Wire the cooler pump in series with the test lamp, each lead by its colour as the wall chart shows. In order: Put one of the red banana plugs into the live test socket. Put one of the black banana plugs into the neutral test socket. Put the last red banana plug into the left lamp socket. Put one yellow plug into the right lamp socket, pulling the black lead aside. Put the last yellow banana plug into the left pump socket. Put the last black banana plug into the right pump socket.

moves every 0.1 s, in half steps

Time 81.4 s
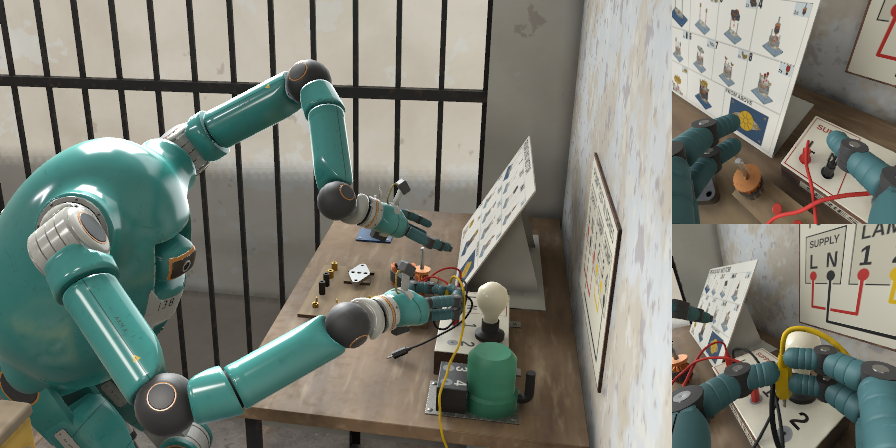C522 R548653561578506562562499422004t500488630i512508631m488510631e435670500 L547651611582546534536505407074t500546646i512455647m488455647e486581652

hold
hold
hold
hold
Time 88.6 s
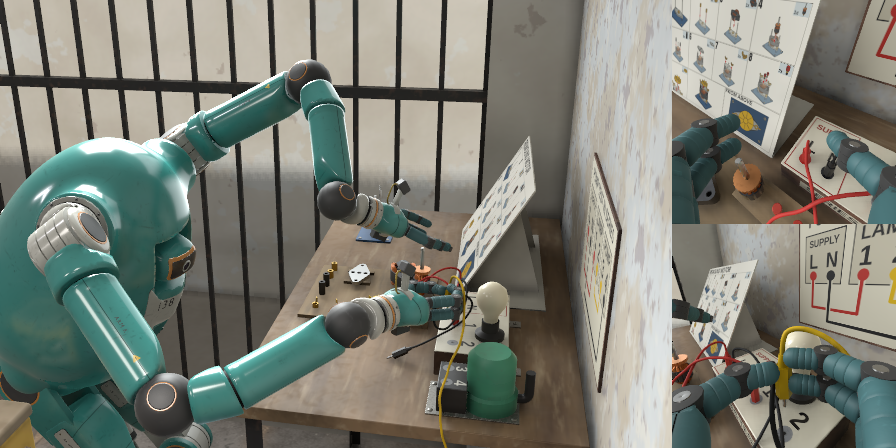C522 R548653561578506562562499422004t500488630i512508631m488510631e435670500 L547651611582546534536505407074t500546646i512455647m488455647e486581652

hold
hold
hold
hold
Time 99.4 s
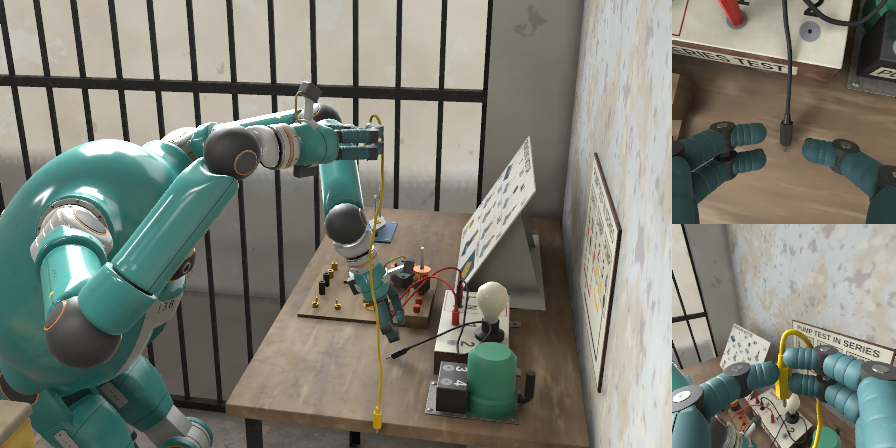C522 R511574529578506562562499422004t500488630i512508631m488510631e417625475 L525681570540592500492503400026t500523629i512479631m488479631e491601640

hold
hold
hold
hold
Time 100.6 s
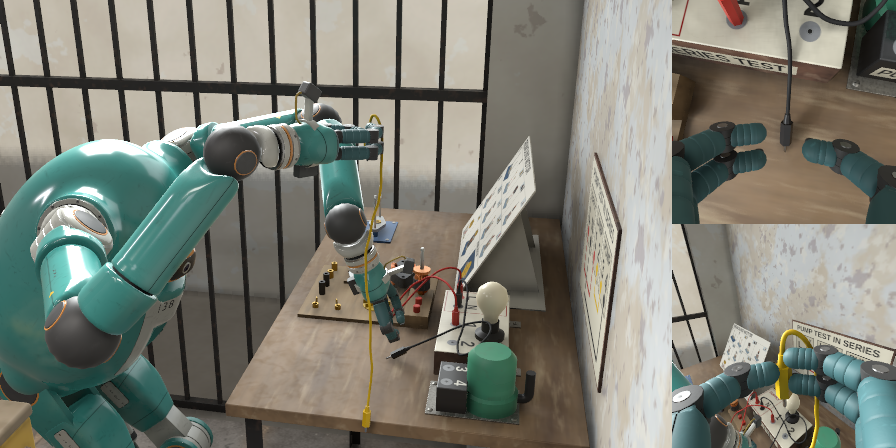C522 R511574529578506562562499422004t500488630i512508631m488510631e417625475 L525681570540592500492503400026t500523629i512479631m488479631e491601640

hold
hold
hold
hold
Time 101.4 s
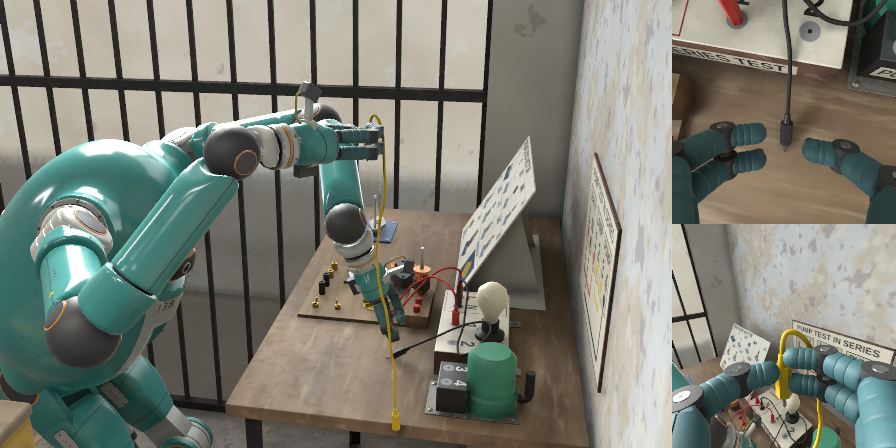C522 R511574529578506562562499422004t500488630i512508631m488510631e417625475 L525681570540592500492503400026t500523629i512479631m488479631e491601640

hold
hold
hold
hold
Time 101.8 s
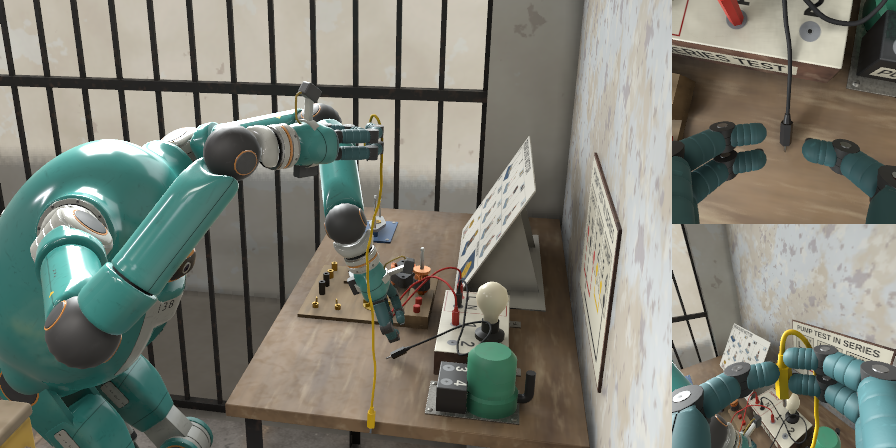C522 R511574529578506562562499422004t500488630i512508631m488510631e417625475 L525681570540592500492503400026t500523629i512479631m488479631e491601640

hold
L501502498
L504512497501500498500
L508524497499500497500t500499500
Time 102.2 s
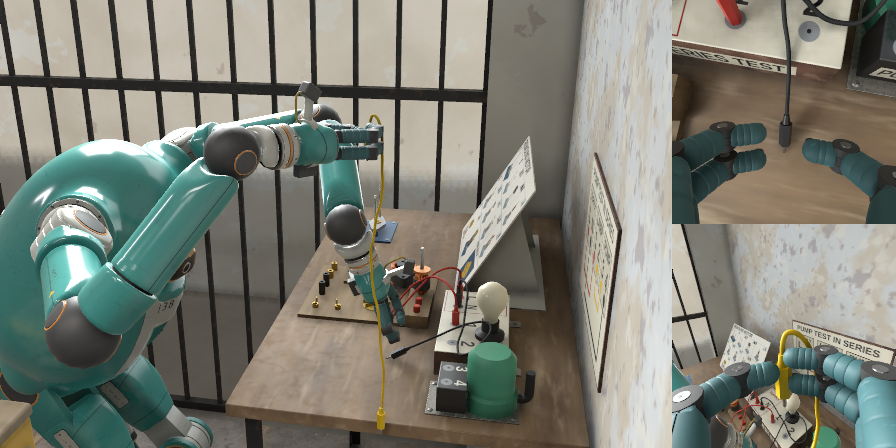C522 R511574529578506562562499422004t500488630i512508631m488510631e417625475 L526682570540592500492503400026t500523629i512479631m488479631e491602639

L510534498500500496500t500497499i500502499m500502499
L513538497500500496500t500498500i500502500m500502500
L510534498t500497499i500502499m500502499
L509524500t500495498i500504498m500504498
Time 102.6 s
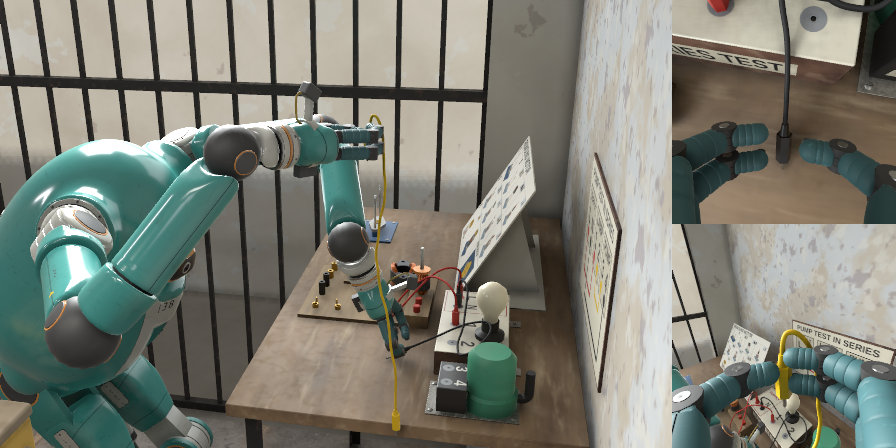C522 R511574529578506562562499422004t500488630i512508631m488510631e417625475 L528689569542591500492503400022t500520629i512480630m488481630e491607638

L507514499t500501500i500500501m500500501
L504510500t500499500i500502500m500502500
Lt500502501i500499501m500499501
Lt500501501
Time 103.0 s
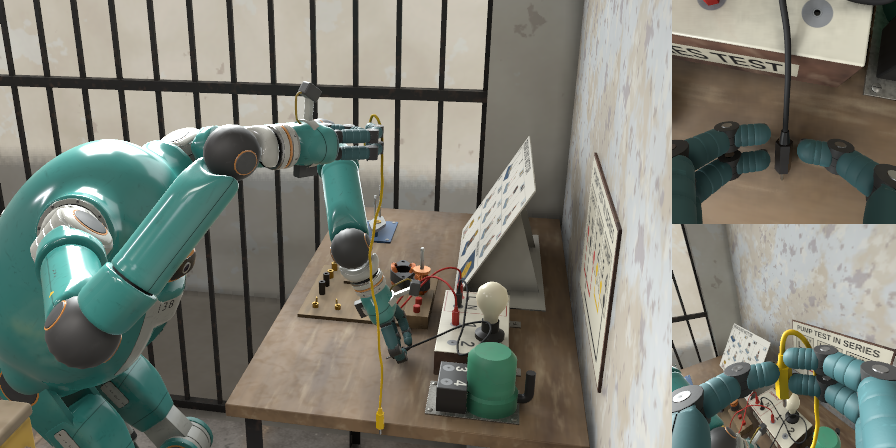C522 R511574529578506562562499422004t500488630i512508631m488510631e417625475 L529691569542591500492503400019t500519629i512482630m488482630e492608637

Lt500497501i500504500m500504500
Lt500495500
Lt500495500i500505500m500505500
Lt500496500i500505500m500505500
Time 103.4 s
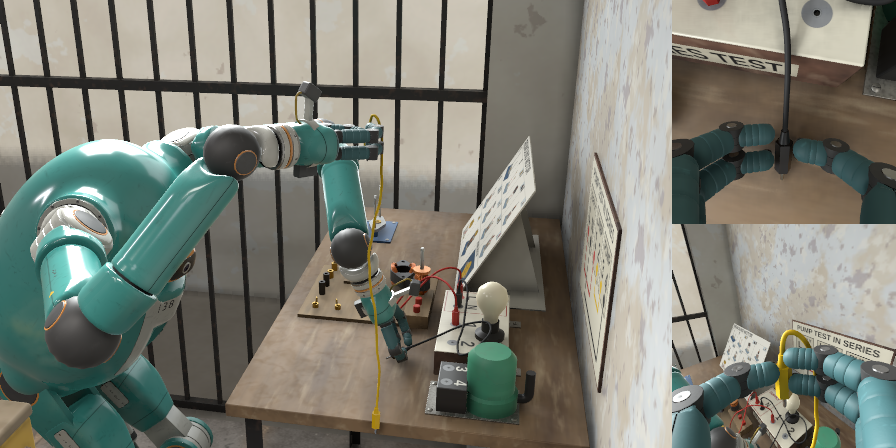C522 R511574529578506562562499422004t500488630i512508631m488510631e417625475 L529691569542591500492503400012t500515629i512486630m488486630e492608637

Li500505500m500505500
Lt500497500i500505500m500505500
Lt500501500i500505500m500499500
Li500505500m500499500
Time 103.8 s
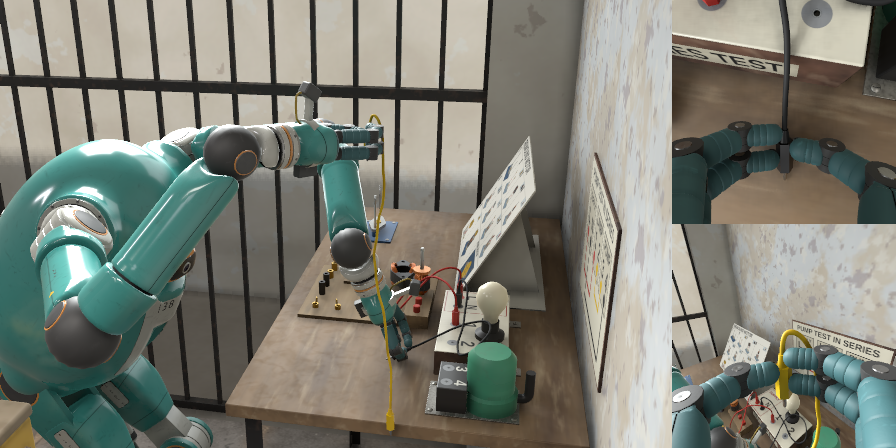C522 R511574529578506562562499422004t500488630i512508631m488510631e417625475 L529691569542591500492503400006t500513630i512491631m488489631e492608637

Lt500499499i500500499m500502499
Lt500495498i500501499m500504499
Lm500504498
L497494501t500495497i500503498m500504498
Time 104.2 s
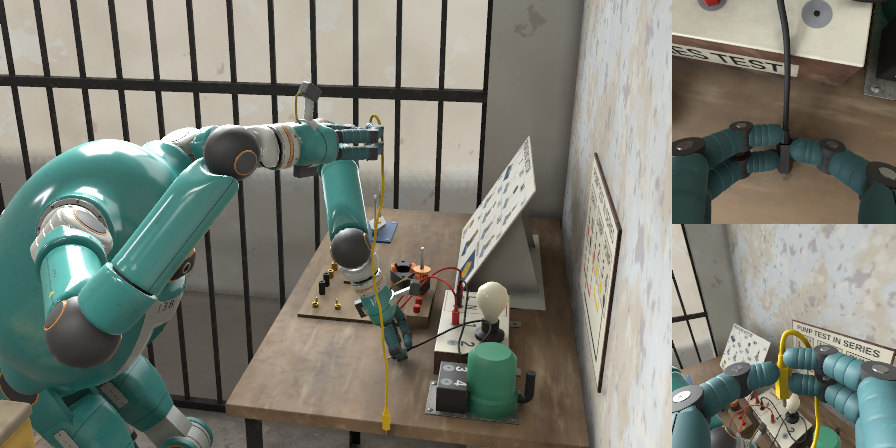C522 R511574529578506562562499422004t500488630i512508631m488510631e417625475 L529691569542591500492503400005t500513630i512492631m488489631e492608637

L493488501t500495497i500504498m500505498
L490486502t500494497
L490488502m500506497
L495492502
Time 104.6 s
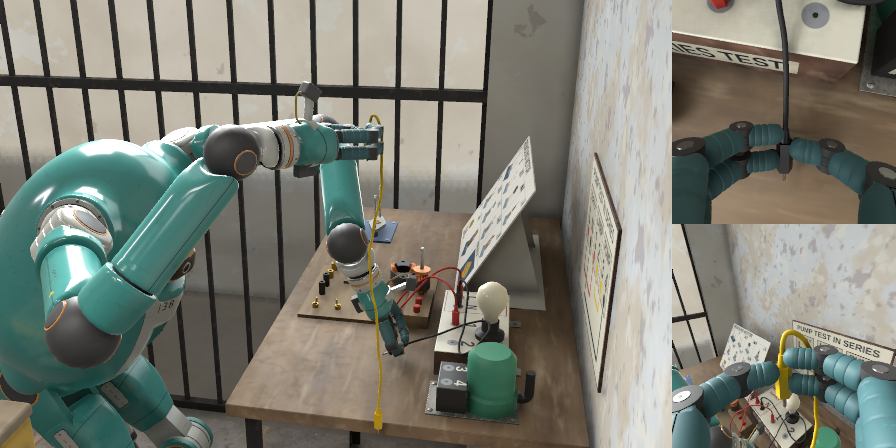C522 R511574529578506562562499422004t500488630i512508631m488510631e417625475 L527689569542591500492503400005t500513630i512492631m488489631e491606638

Lt500493496i500505497m500507496
hold
Lt500492495i500506496m500508496
hold
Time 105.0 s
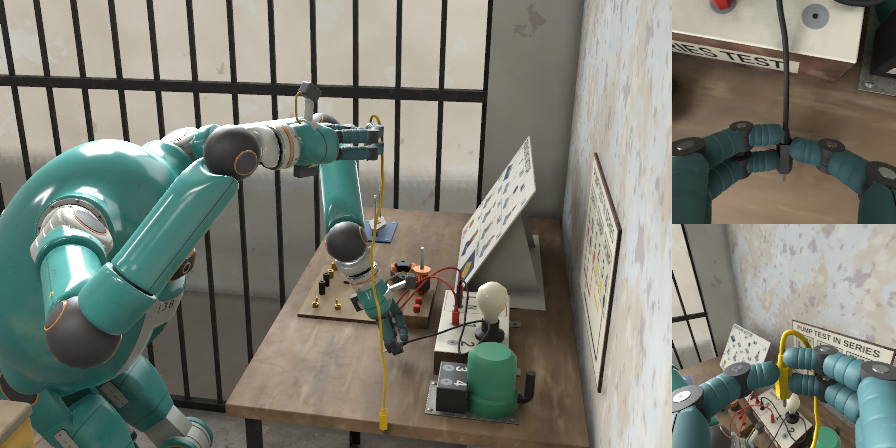C522 R511574529578506562562499422004t500488630i512508631m488510631e417625475 L527688570542591500492503400005t500513630i512492631m488490631e491606638

hold
hold
hold
hold
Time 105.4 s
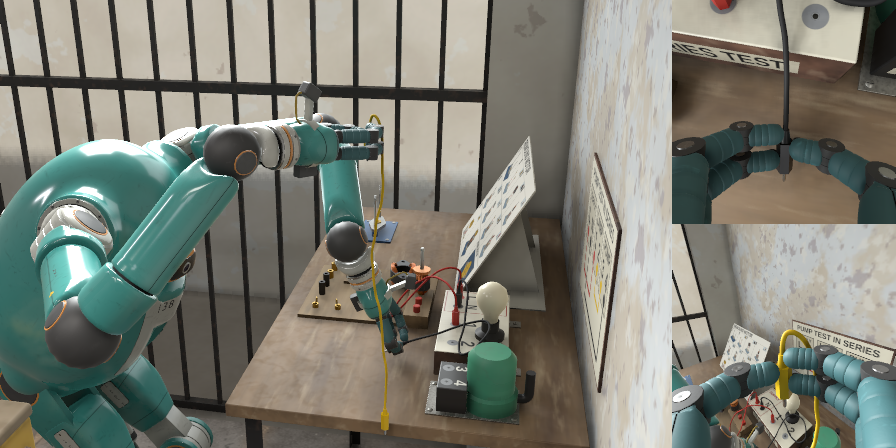C522 R511574529578506562562499422004t500488630i512508631m488510631e417625475 L527688570542591500492503400005t500513630i512492630m488490631e491606638

hold
hold
hold
hold
R499492502 L496496503t500490494i500508496m500509495
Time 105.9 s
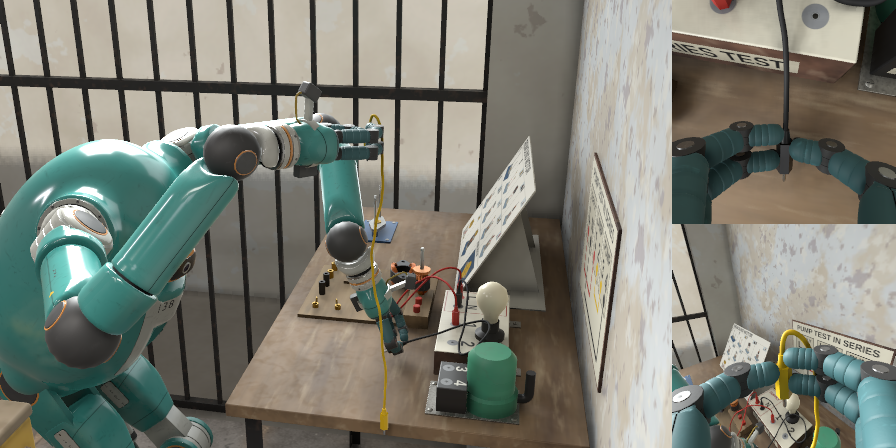C522 R511574529578506562562499422004t500488630i512508631m488510631e417625475 L527688570542591500492503400005t500513630i512492630m488490631e491606638

R497484501 L490492506501502503500t500486492i500511494m500513493
R494470504 L479482514502506505500t500486491
R492460507 L469476522503508508500t500485490i500512493m500514492
R486456513500498500500 L461472527503510511500t500485489i500512492
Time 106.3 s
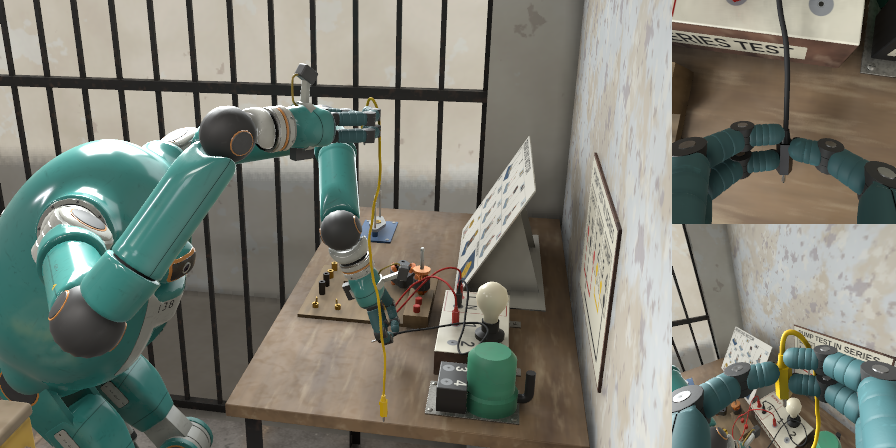C522 R510568530578506562562498422004t500488630i512508631m488510631e419621475 L523685572539592499488504401004t500512630i512492631m488490631e492602642

R482460522500496500500 L458472530505510512500e498466530
R474468534500492500500 L459472533505510512500
R464478544500490500500 L459476535505510512500
R459490553500486500500 L459482542504512513500
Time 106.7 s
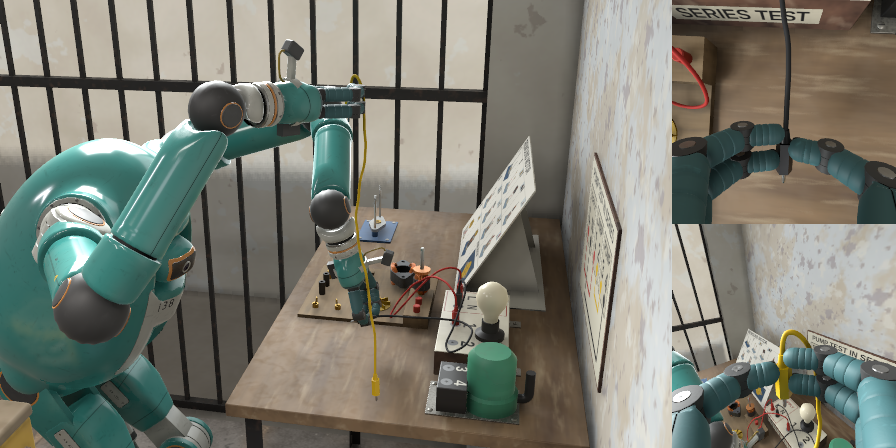C522 R503561539574506567567499426004t500488630i512508631m488510631e420617476 L513679581530595500479507402004t500512630i512492631m488490631e492596650

R454496560500484500500 L458482546504512513500
R452498563500484500500 L461488550504512513500
R453498561500484500500 L464492549503512511500
R456500560500482500500 L465496552503510511500
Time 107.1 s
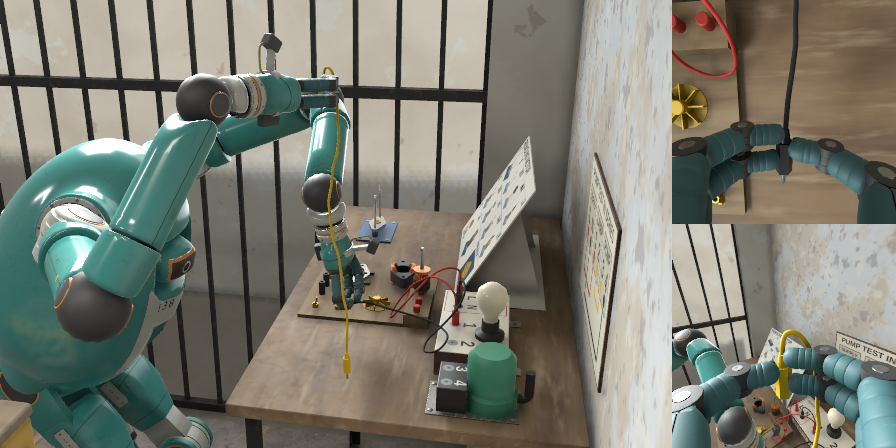C522 R493561552565507575576499435004t500488630i512508631m488510631e421617477 L504676592522598500470507405004t500512630i512492631m488490631e492593661

R457500559500484500500 L463496555504512513500
R457500559500484500500 L465498556504512513500
R453498561500484500500 L466500552503512513500
R452498563502484501500 L467502551503510513500e492494550
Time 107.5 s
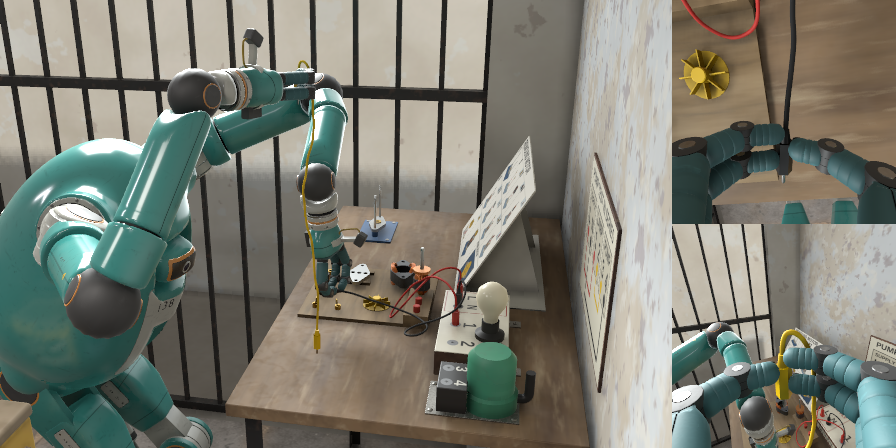C522 R483561565556506582583499444004t500488630i512508631m488510631e424616478 L497676604513599501461506408004t500512630i512492631m488490631e492592673

R456500560502484501500 L469500552503510513500
R458506551501484498500 L471500548501510512500
R464512540501486498500 L475500541502510510500
R477522515500488500500 L483502529501506507500
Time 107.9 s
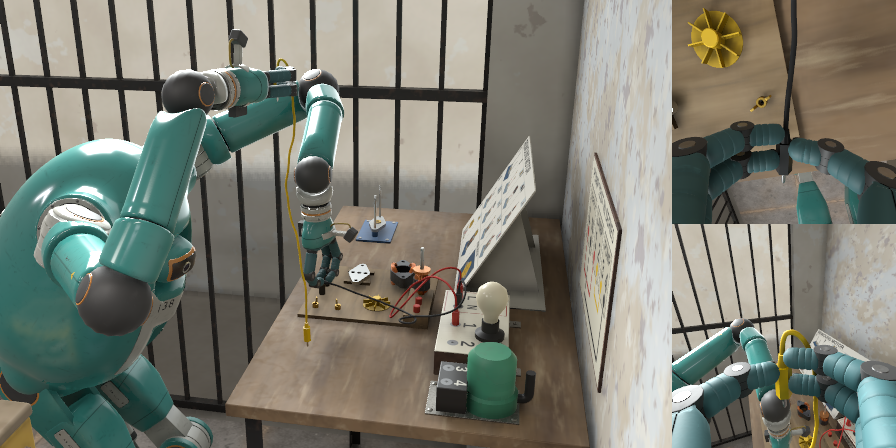C522 R474563576547506588588499453004t500488630i512508631m488510631e427616479 L491676613506600501454504411004t500512630i512492631m488490631e490592683

R489534490500492500500 L489500517502504505500
R503546463 L496500507
R514550442
R521552432
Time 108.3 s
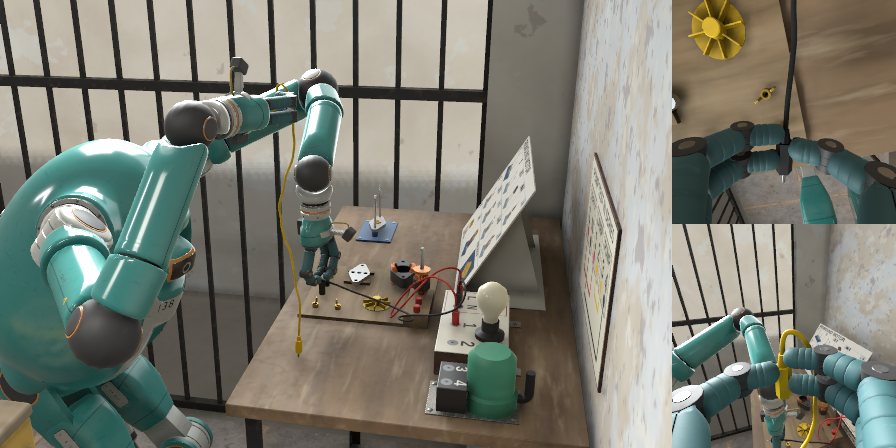C522 R475573567545506589589499455004t500488630i512508631m488510631e423627477 L490676615504600502453503412004t500512630i512492631m488490631e489592685

R526550428
R533548431
R539550437
R546552445
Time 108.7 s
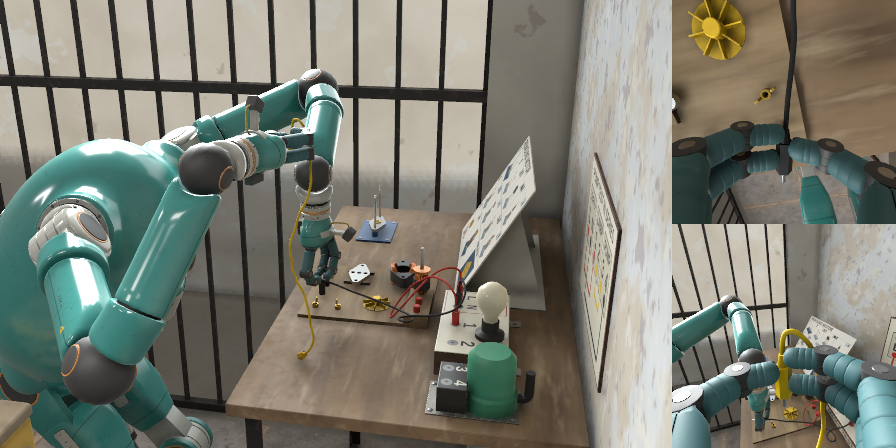C522 R481582554545505589589499455004t500488630i512508631m488510631e420640477 L490676615504600502453503412004t500512630i512492631m488490631e489592685

R552554455
R558554466499504502500
R559554476499508502500
R563554487498510499500
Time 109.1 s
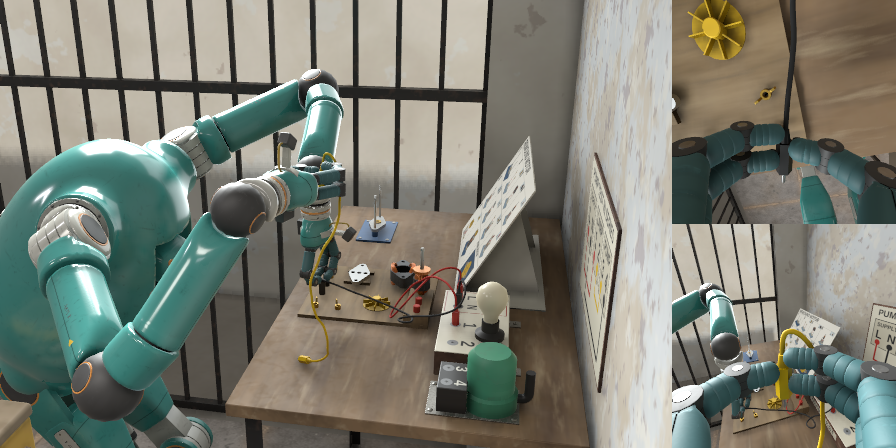C522 R495595545548506588588499452004t500488630i512508631m488510631e421648479 L490676615504600502453503412004t500512630i512492631m488490631e489592685

R566556493498514499500
R571558498500516500500
R570558504500516500500
R569556510499516502500e512516513
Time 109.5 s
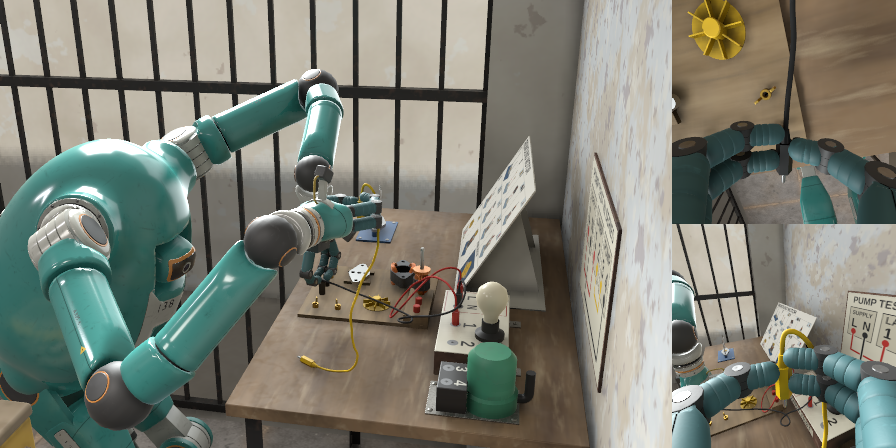C522 R511607545557506582582499443004t500488630i512508631m488510631e424654483 L490676615504600502453504412004t500512630i512492631m488490631e489592685

R567554514499514502500e515514514
R565552518500514500500e519518516
R563552521500514500500
R562552527498514499500
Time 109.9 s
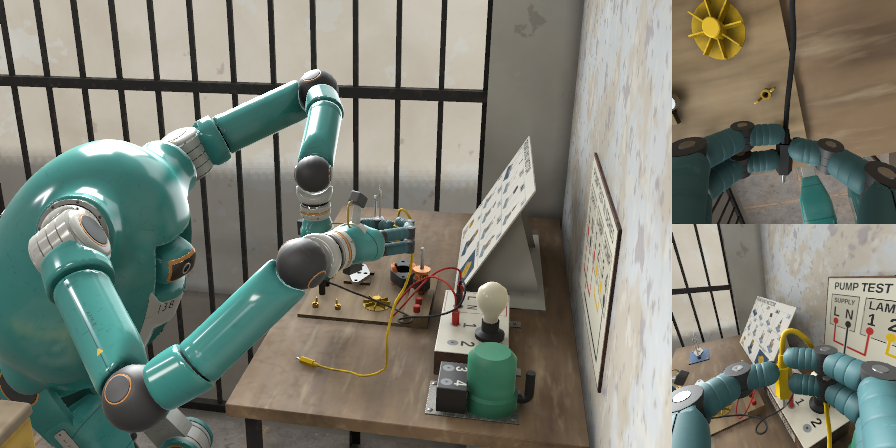C522 R525618549565506576576499435004t500488630i512508631m488510631e428658486 L490676615504600502453504412004t500512630i512492631m488490631e489593685

R563552530498516499500
R563556535500516500500
R561558535500516500500
R556562535500514500500
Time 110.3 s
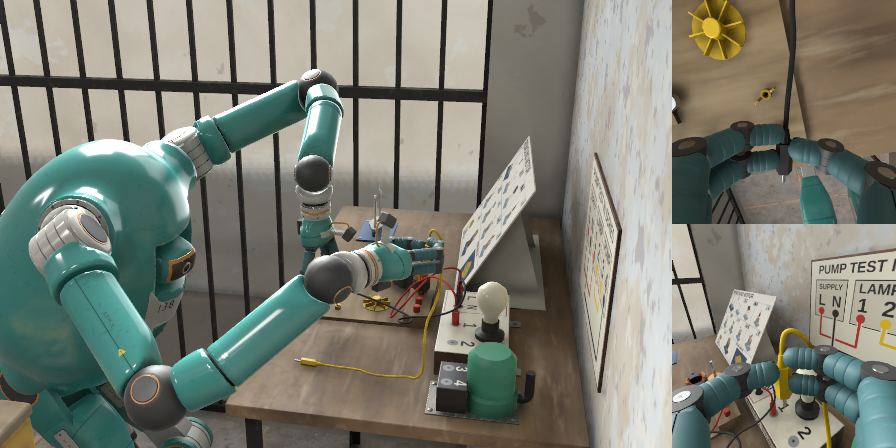C522 R539630556573506568568499427004t500488630i512508631m488510631e434662492 L490676615504600502453504412004t500512630i512492631m488490631e489592685

R551564533500514500500
R542568528500512500500
R534570522500508500500
R523568516
